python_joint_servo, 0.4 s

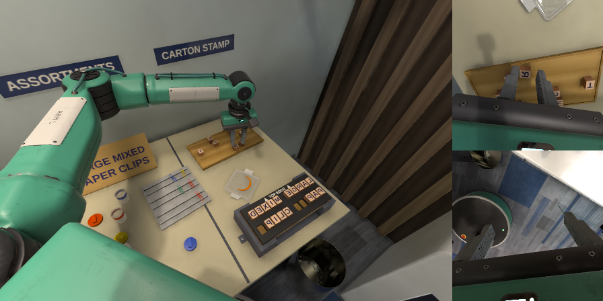R joints 30 124 -22 117 121 -88 11, 346 -531 307, 0 0 -100, 0 -100 0, 110. L joints 89 37 -95 92 89 -85 -91, 632 184 74, 0 0 -100, -56 83 0, 27. Torso joints 464. Base. Head 22 45. Camera 129 29 557, 65 26 -71, 37 -93 0
right.servo_j([0.531, 2.159, -0.379, 2.046, 2.119, -1.533, 0.199])
right.gripper.move(0.110)
left.servo_j([1.554, 0.647, -1.651, 1.603, 1.558, -1.478, -1.596])
left.gripper.move(0.027)
torso.move(0.464)
base.move(0.000, 0.000, 0.000)
head.move(0.377, 0.792)

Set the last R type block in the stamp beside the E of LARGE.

right.servo_j([0.532, 2.160, -0.380, 2.047, 2.119, -1.532, 0.199])
left.servo_j([1.513, 0.642, -1.655, 1.532, 1.533, -1.441, -1.556])
head.move(0.374, 0.792)
